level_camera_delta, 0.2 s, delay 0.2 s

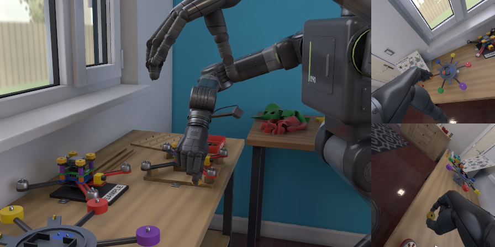R 37 381 967, 0 100 0, -28 0 -96, 8, tips 15 30 124, 16 63 125, 7 43 69, -10 40 61, -21 40 55. L 13 58 595, 0 100 0, 100 0 8, 96, tips 15 12 123, 21 -106 124, 4 -106 125, -13 -107 122, -28 -104 102. Camera 1194, 0 23 97, 100 -2 0

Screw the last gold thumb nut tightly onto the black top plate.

R485435566500517500492t501515495i502485495m500500495r500501497l500501497 L500500500500500500500
